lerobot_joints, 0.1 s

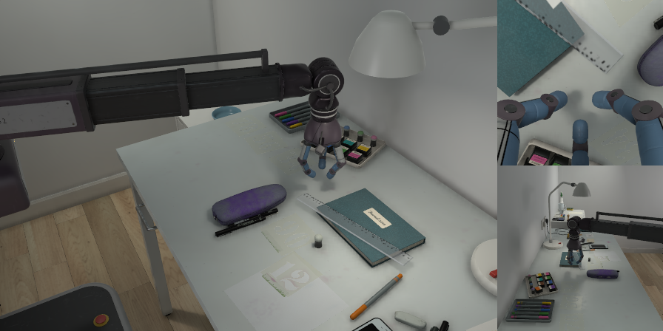R joints 20 179 179 0 -90 -132, 798 -278 75, 0 0 -100, -37 93 0, 32, tips 0 -24 147, 20 12 147, -20 12 147. Torso joints 581. Camera 216 -1090 784, 35 74 -57, 89 -46 -5
{"j1.pos": 20.4, "j2.pos": 178.7, "j3.pos": 178.7, "j4.pos": 0.1, "j5.pos": -89.9, "j6.pos": -132.2, "grip.pos": 22, "thumb_x.pos": 0.0, "thumb_y.pos": -24.3, "thumb_z.pos": 146.7, "index_x.pos": 20.4, "index_y.pos": 11.7, "index_z.pos": 146.6, "middle_x.pos": -20.3, "middle_y.pos": 12.0, "middle_z.pos": 146.6, "t1.pos": 581.0}

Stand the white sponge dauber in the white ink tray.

{"j1.pos": 24.7, "j2.pos": 171.4, "j3.pos": 171.4, "j4.pos": 0.1, "j5.pos": -89.9, "j6.pos": -133.2, "grip.pos": 22, "thumb_x.pos": 0.0, "thumb_y.pos": -24.3, "thumb_z.pos": 147.0, "index_x.pos": 20.5, "index_y.pos": 11.6, "index_z.pos": 147.0, "middle_x.pos": -20.4, "middle_y.pos": 12.4, "middle_z.pos": 147.0, "t1.pos": 581.0}
